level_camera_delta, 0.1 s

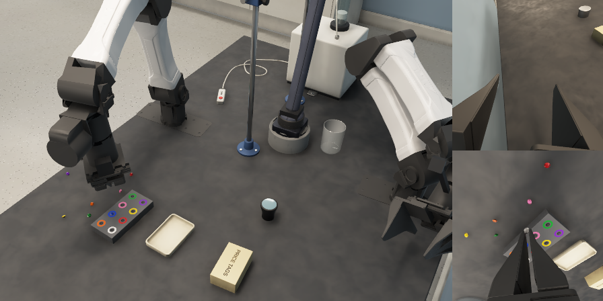R -232 672 671, 10 99 -8, 94 -7 33, 6. L 308 621 475, -60 41 -69, -60 33 73, 75. Camera 732, 0 66 75, 100 -1 0

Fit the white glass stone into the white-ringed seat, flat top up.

R504499460506499503494 L500500500
